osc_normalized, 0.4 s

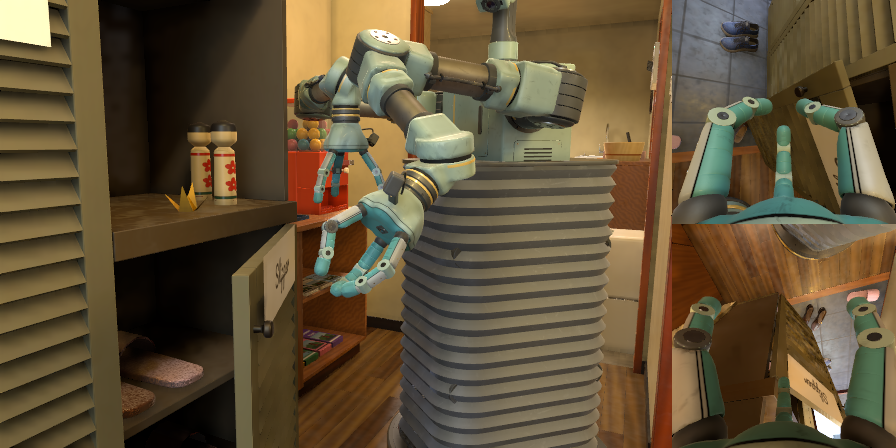R 408 25 887, 0 0 -100, 0 100 0, 142, tips 0 -82 147, 71 41 147, -71 41 147. L 559 475 820, 72 19 -66, 69 -15 71, 33, tips 0 25 147, 21 -12 147, -21 -12 146. Camera 757 1133 993, -28 -95 -14, -96 28 0

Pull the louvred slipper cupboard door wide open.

[-0.052, -0.047, 0.015, 0.000, 0.000, 0.000, -1.00, 0.000, 0.000, 0.000, 0.000, 0.000, 0.000, 0.000, 0.000, 0.000, 0.213, -0.045, -0.145, -0.153, -0.318, 0.214, 0.53, 0.000, 0.000, 0.000, 0.000, 0.000, 0.000, 0.000, 0.000, 0.000]
